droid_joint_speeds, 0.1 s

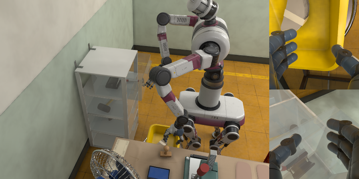R joints 113 -3 28 113 -15 49 -78, 504 77 718, 48 62 -63, -20 77 61, 42, tips 0 -30 145, 23 29 147, 0 29 147, -23 30 147. L joints 106 38 -21 118 -37 44 -16, 268 477 591, 19 4 -98, -97 18 -18, 57, tips 0 38 145, 23 -36 147, 0 -36 147, -23 -36 146. Torso joints 141. Camera 255 1546 1882, 19 -75 -63, -97 -23 -2

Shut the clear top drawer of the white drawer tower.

[-0.06, 0.15, 0.05, -0.53, -0.23, -0.49, 0.23, 0.67, 0.000, 0.000, 0.000, 0.000, 0.000, 0.000, 0.000, 0.000, 0.000, 0.000, -0.017, 0.001, -0.42, 0.89, 0.13, -0.43, -0.90, 0.57, 0.19, 0.55, 0.000, 0.000, 0.000, 0.000, 0.000, 0.000, 0.000, 0.000, 0.000, 0.000, 0.000, 0.000, 0.001]
